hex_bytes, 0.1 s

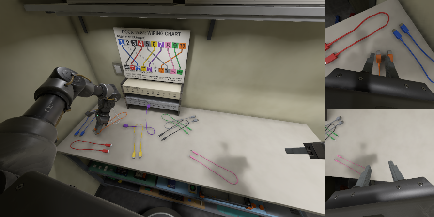R 504 411 208, -2 90 43, 100 -1 6, 50. L -428 620 462, -45 84 -30, -55 0 83, 30. Base. Camera 655, 0 69 73, 100 0 0

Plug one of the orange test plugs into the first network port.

8008008008008008008B57DF804836800800800BA8800800800
